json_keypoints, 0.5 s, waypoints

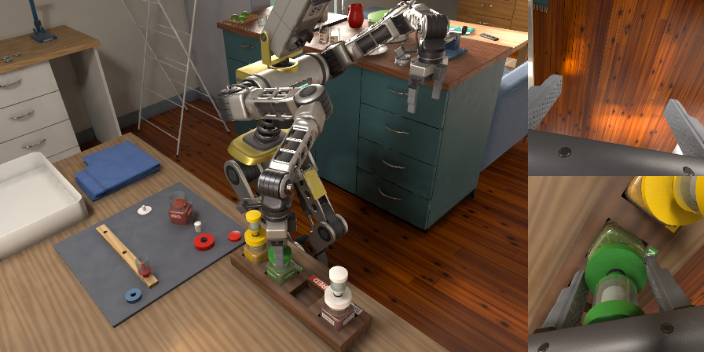R 457 -416 114, 0 0 -100, -72 69 0, 59. L 475 141 331, 0 0 -100, 0 100 0, 110. Base. Camera 1089 -933 894, -66 51 -56, 65 76 -8
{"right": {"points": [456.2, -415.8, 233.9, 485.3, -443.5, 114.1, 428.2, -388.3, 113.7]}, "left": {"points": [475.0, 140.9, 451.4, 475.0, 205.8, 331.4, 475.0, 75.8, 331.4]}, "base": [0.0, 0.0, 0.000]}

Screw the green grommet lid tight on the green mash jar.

{"right": {"points": [455.5, -415.8, 233.8, 477.0, -446.2, 113.9, 434.2, -385.8, 113.8]}, "left": {"points": [474.8, 140.9, 451.5, 474.8, 205.9, 331.5, 474.9, 75.9, 331.5]}, "base": [-0.2, 0.0, 0.000]}
